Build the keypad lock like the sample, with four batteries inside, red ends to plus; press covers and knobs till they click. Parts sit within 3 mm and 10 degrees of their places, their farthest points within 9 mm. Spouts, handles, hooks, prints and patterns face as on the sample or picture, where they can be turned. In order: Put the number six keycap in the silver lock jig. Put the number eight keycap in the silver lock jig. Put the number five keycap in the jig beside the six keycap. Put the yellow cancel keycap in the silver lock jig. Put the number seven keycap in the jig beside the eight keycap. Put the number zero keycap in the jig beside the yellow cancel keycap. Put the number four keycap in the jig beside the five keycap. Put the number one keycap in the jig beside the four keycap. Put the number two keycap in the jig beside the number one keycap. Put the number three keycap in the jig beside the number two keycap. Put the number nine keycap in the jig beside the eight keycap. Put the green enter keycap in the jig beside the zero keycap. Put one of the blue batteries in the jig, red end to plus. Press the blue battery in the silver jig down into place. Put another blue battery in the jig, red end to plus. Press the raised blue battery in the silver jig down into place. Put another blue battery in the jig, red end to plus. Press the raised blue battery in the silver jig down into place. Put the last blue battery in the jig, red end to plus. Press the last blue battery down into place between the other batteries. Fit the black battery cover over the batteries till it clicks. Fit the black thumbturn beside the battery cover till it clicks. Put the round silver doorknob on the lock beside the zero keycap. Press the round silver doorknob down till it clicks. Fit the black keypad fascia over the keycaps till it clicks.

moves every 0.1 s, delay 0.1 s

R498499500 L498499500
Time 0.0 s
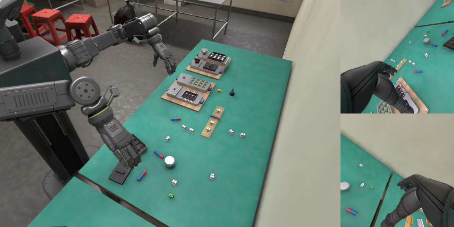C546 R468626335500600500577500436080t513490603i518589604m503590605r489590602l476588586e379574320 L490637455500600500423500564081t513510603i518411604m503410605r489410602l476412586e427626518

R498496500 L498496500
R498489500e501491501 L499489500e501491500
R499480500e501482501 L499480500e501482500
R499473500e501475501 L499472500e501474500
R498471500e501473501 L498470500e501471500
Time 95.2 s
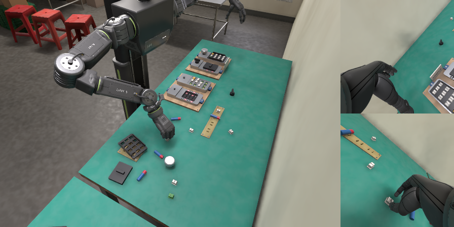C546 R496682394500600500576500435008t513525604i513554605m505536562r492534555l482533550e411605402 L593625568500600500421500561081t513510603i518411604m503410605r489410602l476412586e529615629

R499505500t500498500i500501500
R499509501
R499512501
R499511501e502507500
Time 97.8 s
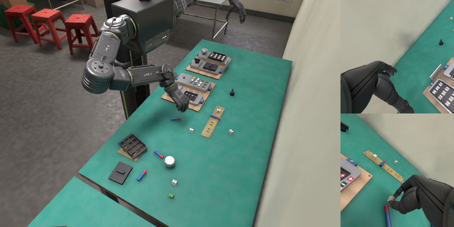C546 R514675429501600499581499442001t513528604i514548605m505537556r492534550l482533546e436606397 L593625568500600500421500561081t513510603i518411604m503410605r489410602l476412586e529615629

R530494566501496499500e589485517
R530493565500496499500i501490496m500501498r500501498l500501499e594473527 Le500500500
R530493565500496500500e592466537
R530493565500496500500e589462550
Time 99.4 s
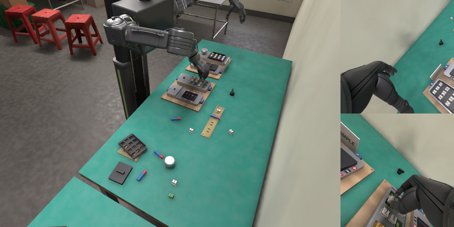C546 R545677493503600499588497452001t513528604i514548605m505538553r491536547l482535543e508597439 L593625568500600500421500561081t513510603i518411604m503410605r489410602l476412586e529615629

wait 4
R498500499
hold
hold
hold
R499501499501503503500
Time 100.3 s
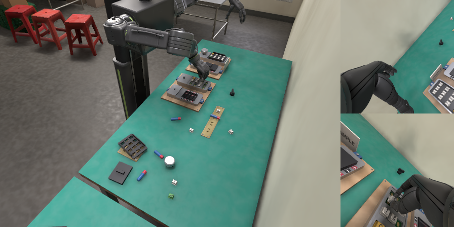C546 R545677492503600499588497452001t513528604i514548605m505538553r491536547l482535543e507598439 L593625568500600500421500561081t513510603i518411604m503410605r489410602l476412586e529615629

R499502499502506506500
R499504499
R499505500
R499506500
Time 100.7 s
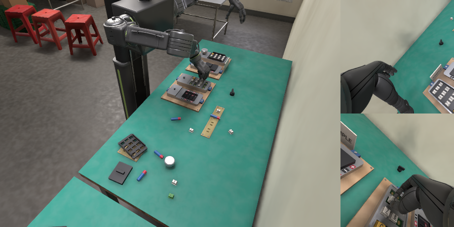C546 R545678492498600500585502448001t513528604i514548605m505538553r491536547l482535543e508599439 L594625568500600500421500561081t513510603i518411604m503410605r489410602l476412586e529615629

R499506500
R499504500500501500500
hold
hold
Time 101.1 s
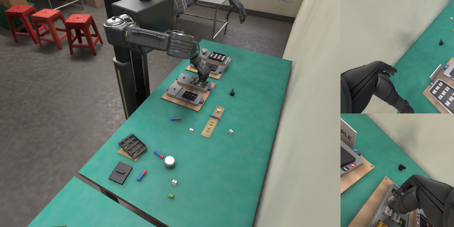C546 R545680492497600500585503447001t513528604i514548605m505538553r491536547l482535543e508600440 L593625568500600500421500561081t513510603i518411604m503410605r489410602l476412586e529615629

R499500500500500500500
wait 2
Rt502508498i501493498
R498500500t500503499i500497499
Rt500499500i500501500
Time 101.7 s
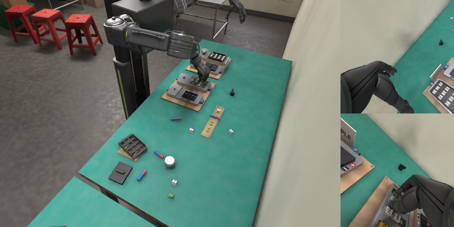C546 R545680492497600500585503447002t513528604i514548605m505538553r491536547l482535543e508600440 L593625568500600500421500561081t513510603i518411604m503410605r489410602l476412586e529615629

Rt500499500
Rt500498500i500501500
R499499499t500498500i500501500
R499497499i500501500
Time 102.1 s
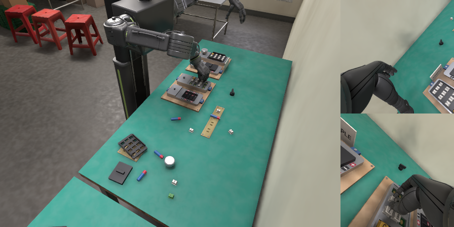C546 R545680492497600500585503447005t513526604i514550605m505538553r491536547l482535543e508600440 L593625568500600500421500561081t513510603i518411604m503410605r489410602l476412586e529615629

R499494499i500502500m500500502r500500501l500500501
R499486500i499503500m500499504r500500503l500499503
R498478497m500498505r500499503l501497504e497481496
R494476480m500499505r500498505l500499503
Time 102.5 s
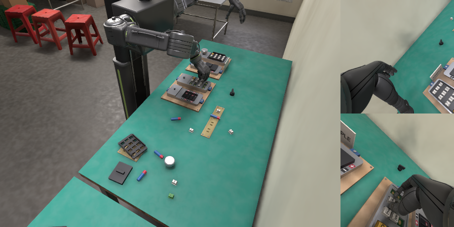C546 R545678492497600501585503447007t513525604i513553605m505537556r491535549l481534545e508600439 L594625568500600500421500561081t513510603i518411604m503410605r489410602l476412586e529615629

R489480462m500501504r500500503l500500503e481465475
R485488444500501499500m500501504r500500503l501500503e473463467
R482494435m500500502e466468461
R481499431500502500500m500500502r500500502e461479458
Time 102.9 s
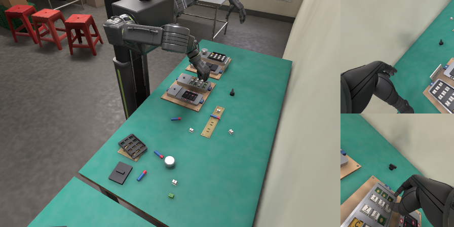C546 R541672478498600501585502447007t513525604i513554605m505537561r491534554l482533549e500588429 L593625568500600500421500561081t513510603i518411604m503410605r489410602l476412586e529615629

R481501430500502500500l500500501e456487456
R481502429r500500501e451491456
R481502429499502499500r500499501
R481502430e440507456
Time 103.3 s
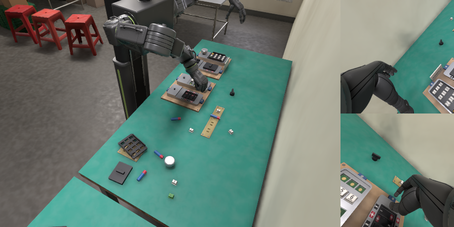C546 R536673455498600501584502445007t513525604i513554605m505537562r491534555l482533550e485584415 L593625568500600500421500561081t513510603i518411604m503410605r489410602l476412586e528615629

R481502430e431520455
R481503430500502500500e424531457
R480503429e422536465
R480504428499502499500e427530475
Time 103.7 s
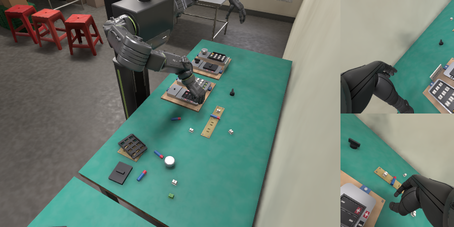C546 R531673434499600501583502444007t513525604i513554605m505537562r491534556l482533550e462592402 L593625568500600500421500561081t513510603i518411604m503410605r489410602l476412586e528615629

R480505428499502499500e433527484
R481509432e445520491
R483514441
R488520459
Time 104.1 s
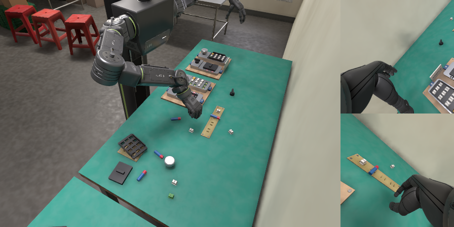C546 R526675414499600501582501443007t513525604i513554605m505537562r491534556l482533550e447598398 L593625568500600500421500561081t513510603i518411604m503410605r489410602l476412586e528615629

R493523477
R497518491
hold
R499504500
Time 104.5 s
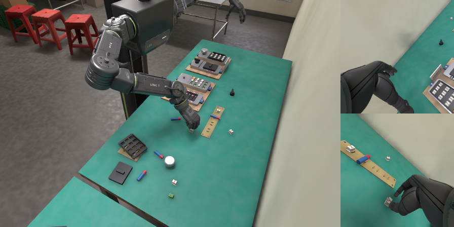C546 R524682406500600501582501443007t513525604i513554605m505537562r491534556l482533550e441602397 L593625568500600500421500561081t513510603i518411604m503410605r489410602l476412586e528615629

hold
hold
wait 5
R500504500t500496501i500504500
R500509500
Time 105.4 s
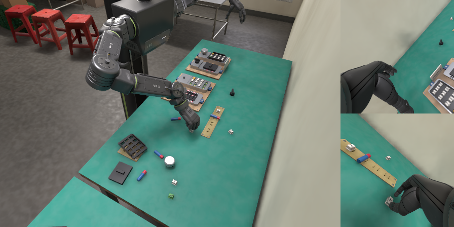C546 R524682406500600500582500443007t513525604i513554605m505537562r491534556l482533550e441602397 L593625568500600500421500561081t513510603i518411604m503410605r489410602l476412586e528615629

R500512501
R500511501t500498500
hold
R499503500
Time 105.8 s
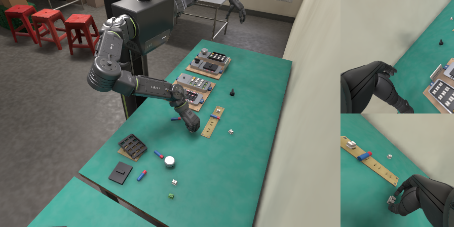C546 R524686407500600500582501443013t513521605i513557605m505537562r491534556l482533550e443604397 L593625568500600500421500561081t513510603i518411604m503410605r489410602l476412586e528615629

R499501500
hold
hold
Rt500504500i500497500
R499500500500498500500t500506500i500495500
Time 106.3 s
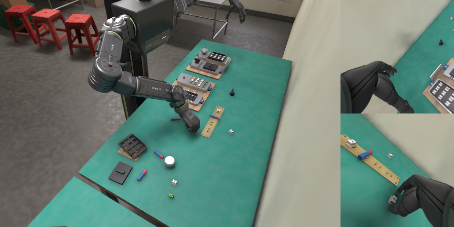C546 R524686407500600500582500443014t513521605i513557605m505537562r491534556l482533550e443605397 L593625568500600500421500561081t513510603i518411604m503410605r489410602l476412586e528615629

Rt500506500i500495500
R499498500t500502500i500498500
R499488501500499499500t500506498i500494498m500500499r500500499l500500499
R500479503500497499500t500511497i501490497m500500497r500500497l501500498
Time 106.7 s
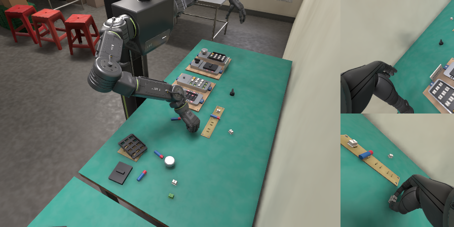C546 R524686407500600500583501444006t513526605i513553606m505537562r491534556l482533550e442604397 L593625568500600500421500561081t513510603i518411604m503410605r489410602l476412586e528615629

R503474514500491499500t501512496i502488496e499484500 Le500500500
R507476527500485500500m500500497r500500498l501500498
R511482537500479500500m500500497r500500498l501500498
R512488542500476500500r500500498
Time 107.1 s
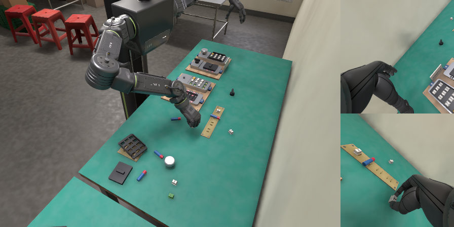C546 R525679411500600500588500453004t513528604i513552605m506537559r491534553l482533548e443600397 L593625568500600500421500561081t513510603i518411604m503410605r489410602l476412586e528615629

R513491543500475500500m500500497r500500498l500500498
R513493543500475499500
R513494544500474499500m500500498r500500498l500500498e525490504
R513495544500474499500m500500498r500501498
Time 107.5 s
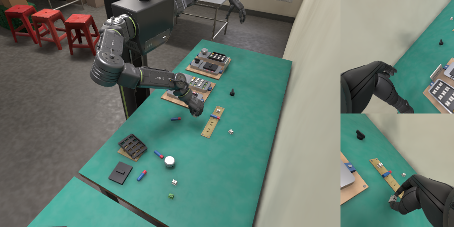C546 R529677423500600500597500475004t513528604i513552605m506537556r492533551l482533546e447598398 L593625568500600500421500561081t513510603i518411604m503410605r489410602l476412586e528615629

R513495544500474499500
R513495544500474499500
R513495543501474499500m500501498r500501499l500501499
R512495543501474500500
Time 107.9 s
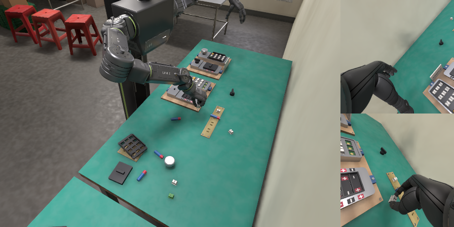C546 R535675439501600500600499506004t513528604i513552605m506537554r492534549l482533544e458594400 L593625568500600500421500561081t513510603i518411604m503410605r489410602l476412586e528615629

R512494543501475500500
R513494544500475499500e538480517
R513495544500475499500r500501499l500501499e540478521
R513495544500474499500
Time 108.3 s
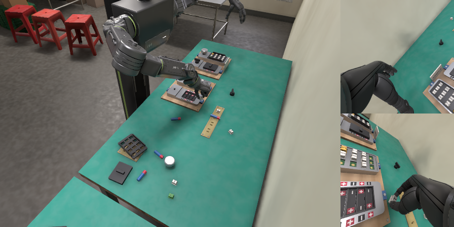C546 R538674451501600500595499530005t513528604i513552605m506538552r492535548l482534543e466590403 L593625568500600500421500561081t513510603i518411604m503410605r489410602l476412586e528615629

R512495543501474500500
R513494543501474500500
R513494544501475500500
R513494544501475499500
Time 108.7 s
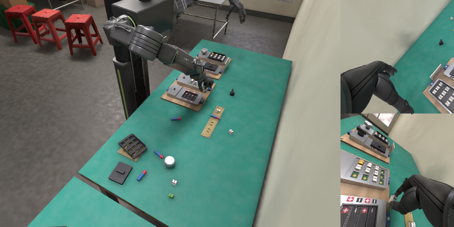C546 R543672466501600501581498559005t513528604i513552605m506538552r492536547l482535543e485577417 L593625568500600500421500561081t513510603i518411604m503410605r489410602l476412586e529615629

R514495543500475499500e548462576
R513496542500475499500e539477567
R512501543500476500500e532494554
R510507541500478500500e527507541
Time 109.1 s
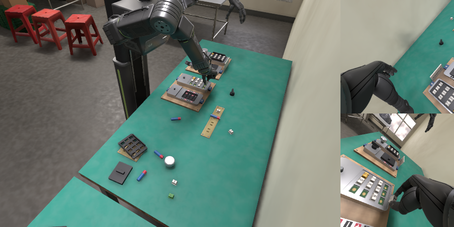C546 R549671480502600502562497579005t513528604i513552605m506538552r492536547l482535543e498568439 L594625568500600500421500561081t513510603i518411604m503410605r489410602l476412586e529615629

R507515530500485500500e520517522
R503520517e514524505
R501517507e508520497
R499510502e504513495
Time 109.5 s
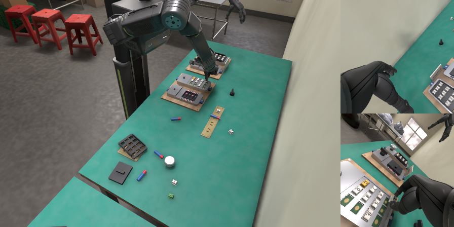C546 R551675489501600502548498588005t513528604i513552605m506538552r492536547l482535542e504573444 L594625568500600500421500561081t513510603i518411604m503410605r489410602l476412586e529615629

R499503501501499499500
hold
R499500500
R499500499500500500500
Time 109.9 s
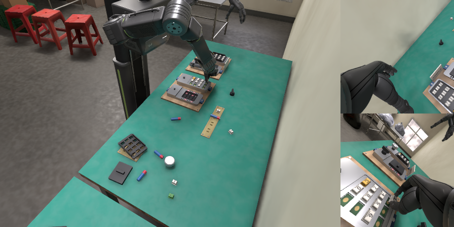C546 R551677490501600503547497588005t513528604i513552605m506538552r492536547l482535542e504575443 L593625568500600500421500561081t513510603i518411604m503410605r489410602l476412586e528615629

hold
hold
R497501500499501500500
R496502499
R497505499
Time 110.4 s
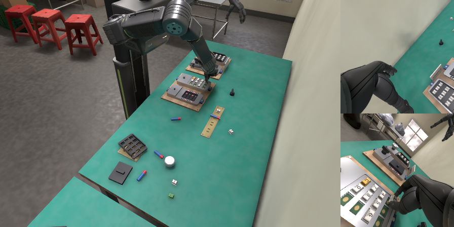C546 R551677490501600502548498588005t513528604i513552605m506538552r492536547l482535542e504575443 L593625568500600500421500561081t513510603i518411604m503410605r489410602l476412586e528615629

R498506499500501500500e501508496
R499507500e501510495
R499506500e501509495
Re501506497
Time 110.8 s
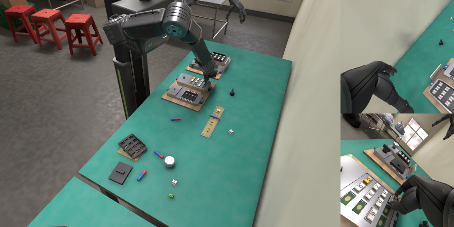C546 R551679489501600502548498587005t513528604i513552605m506538552r492536547l482535542e504577441 L593625568500600500421500561081t513510603i518411604m503410605r489410602l476412586e529615629

hold
hold
hold
hold
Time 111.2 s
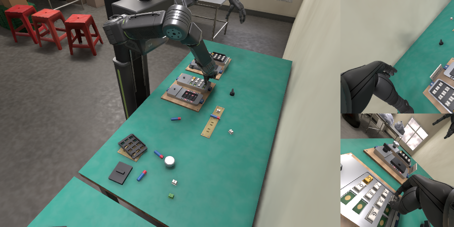C546 R551680490501600502549498587005t513528604i513552605m506538552r492536547l482535542e504578440 L593625568500600500421500561081t513510603i518411604m503410605r489410602l476412586e528615629

R498500500t501505499i501494499
Rt500499500i500499500
Ri500501500
Rt500499500i500502500e500503498
Rt500499500i500502500
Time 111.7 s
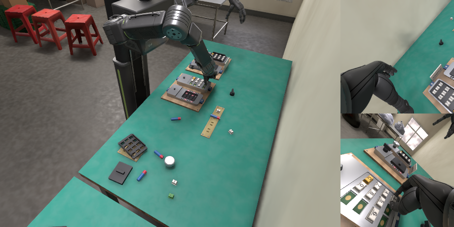C546 R551680490501600502549498587007t513525604i513553605m506538552r492536547l482535542e504579440 L593625568500600500421500561081t513510603i518411604m503410605r489410602l476412586e528615629

R499499500t500498500i500503500
R499498500t500498500i500504500
R499495500e498497499
R499486500e496491499
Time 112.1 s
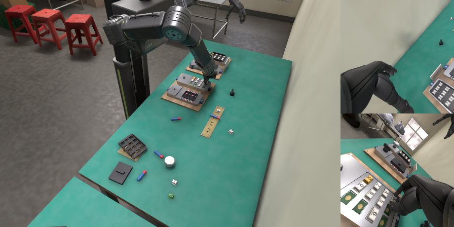C546 R551680490501600502549498587011t512523604i513556605m506538552r492536547l482535542e504579439 L593625568500600500421500561081t513510603i518411604m503410605r489410602l476412586e528615629

R500478496t500499500m500499502r500500501l500500501e493484499
R503476481t500499500m500499505l500499503e488484491
R506480463499499500500t500498500i499500500r500498505l501498505e485490482
R509488445m500500505r500499503l500499503e483501473
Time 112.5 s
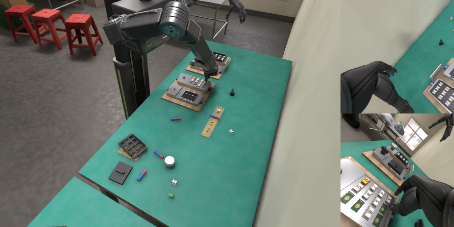C546 R552673485501600502548498587012t512522604i513557605m506537556r492535549l482534545e500574437 L593625568500600500421500561081t513510603i518411604m503410605r489410602l476412586e529615629

R511495435m500500505e482512467
R512500431499498501500r500500502l500500501e482522464
R512502429e481527464
R512504429m499500501l501500501e482532466
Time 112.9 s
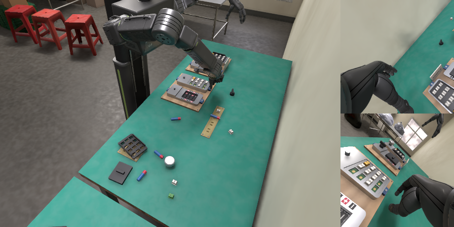C546 R556672465501600502547498588013t512521604i512557605m506537561r492534552l482533547e494579426 L594625568500600500421500561081t513510603i518411604m503410605r489410602l476412586e529615629

R511505430499499501500m499500501r500500502l501500501e484537470
R510510433m500500501l500500501e486541475
R509515441r500500502l500500501e490543482
R506521459499500500500l500500501e493541488
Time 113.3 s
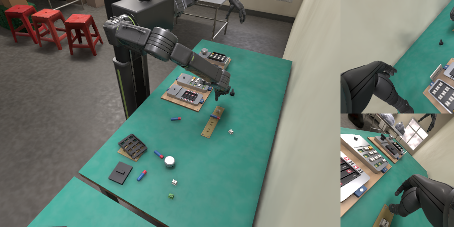C546 R559674446500600501546499589013t512521604i512557605m505537562r492534554l482533549e490588418 L593625568500600500421500561081t513510603i518411604m503410605r489410602l476412586e528615629

R502523477l500500501e498534494
R500518490e498523497
R499510497499500500500
hold
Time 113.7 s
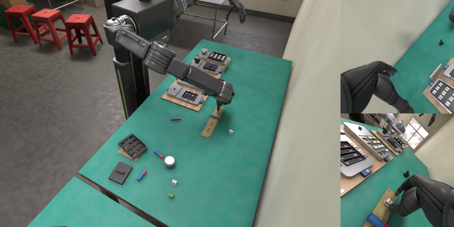C546 R561681438500600501546500589013t512521604i512557605m505537562r492534555l482533550e489600415 L594625568500600500421500561081t513510603i518411604m503410605r489410602l476412586e528615629

hold
hold
hold
R499504500t500502500i500498500
R499509500500501499500t501507499i501493499m500500499r500500499l501500499
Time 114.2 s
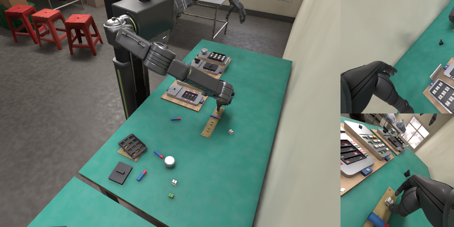C546 R561682438500600500546500589012t512522604i512557605m505537562r492534555l482533550e489601415 L593625568500600500421500561081t513510603i518411604m503410605r489410602l476412586e528615629

R499512500t500502500i500498500m500500501r500499500l501500500
R498511500i500501500m500500501l500500501
R498507500500501500500r500500501
hold
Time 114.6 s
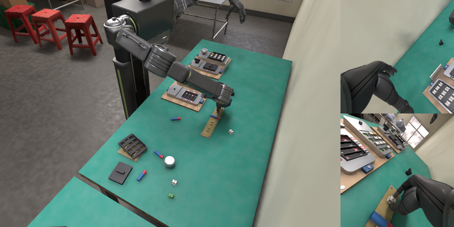C546 R561685438500600500546500589009t513524604i513555605m506537563r492533555l482533550e489603416 L594625568500600500421500561081t513510603i518411604m503410605r489410602l476412586e528615629

Rt500499500
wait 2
Rt500505500i500496500
hold
Ri500496500
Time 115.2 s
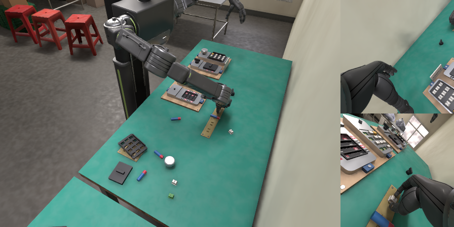C546 R561686438500600500547500588007t512526604i513554605m506537563r492534556l482533550e489603416 L593625568500600500421500561081t513510603i518411604m503410605r489410602l476412586e528615629

Rt500504500i500496500
Rt500503499i500497499m500500499r500500499l500500499
Rt501508498i501493498m500500497r500500498l500500498
Rt501511496i502489496r500500497l501500498
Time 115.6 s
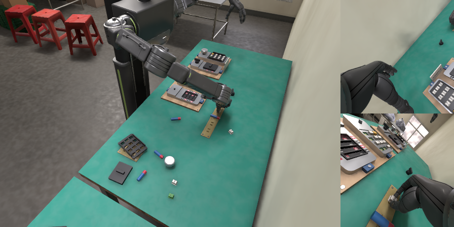C546 R561685438500600500547500588002t513529604i513550605m506537562r492534555l482533550e489603416 L593625568500600500421500561081t513510603i518411604m503410605r489410602l476412586e528615629

Rm500500497l501500498
R499498500t501511496m500500497r500500498l501500498
R499494500t501510497r500500498l500500498
R499487501m500500497r500500498l500500498
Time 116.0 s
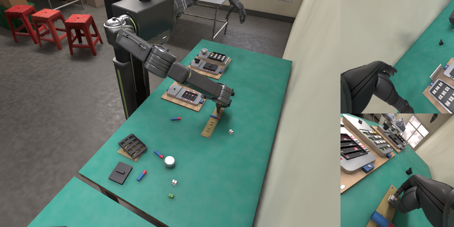C546 R561685438500600500547500588001t513530604i513549605m506537558r492534552l483533547e489603416 L594625568500600500421500561081t513510603i518411604m503410605r489410602l476412586e528615629

R498478501500501500500r500500498l500500498
R496473508500506500500
R493473521500513500500m500500498r500500498l500501498
R490478533501519500500
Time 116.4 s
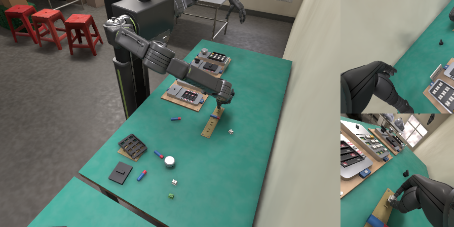C546 R561679439500600500550500587001t513530604i513549605m506537556r492534550l482533545e488599415 L594625568500600500421500561081t513510603i518411604m503410605r489410602l476412586e528615629

R488483539501523500500
R487488540501525500500m500501498r499501499l500501499
R487492538501525500500
R487494536501525499500
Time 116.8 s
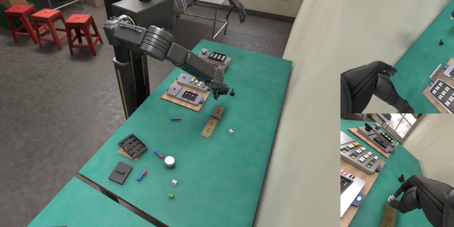C546 R557674453500600500572500570001t513530604i513549605m506538553r492534548l482535543e487583418 L593625568500600500421500561081t513510603i518411604m503410605r489410602l476412586e528615629

R488495533501525499500
R490495529501525499500r500501499e516468533
R491496525500524500500e513475529
R491497521499523500500
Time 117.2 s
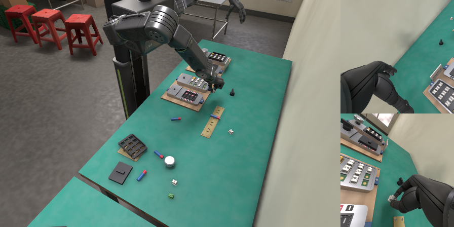C546 R554672463501600502588498548001t513530604i513549605m506538553r491535547l482535543e492572427 L594625568500600500421500561081t513510603i518411604m503410605r489410602l476412586e528615629

R491498520499523500500
R491498521499524500500e509493516
R491497522500525500500e508499510
R491497521500525500500e507506504
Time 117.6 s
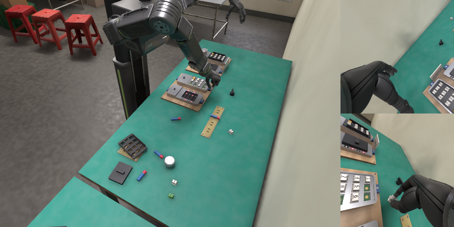C546 R553672469502600501596498527001t513530604i513549605m506538553r491535547l482535543e494569432 L593625568500600500421500561081t513510603i518411604m503410605r489410602l476412586e529615629

R491498521500525500500e507513500
R492498520500525500500e508519497
R493498519500526500500e509525495
R493498518500526500500e510531495
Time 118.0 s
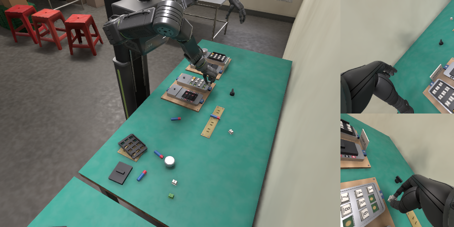C546 R550671476502600500600498496001t513530604i513549605m506538553r491535547l482535543e497574432 L593625568500600500421500561081t513510603i518411604m503410605r489410602l476412586e528615629

R493499517500526499500e511535496
R493500516500525499500e513532502
R493503516500525500500
R494507516500524500500e518528516
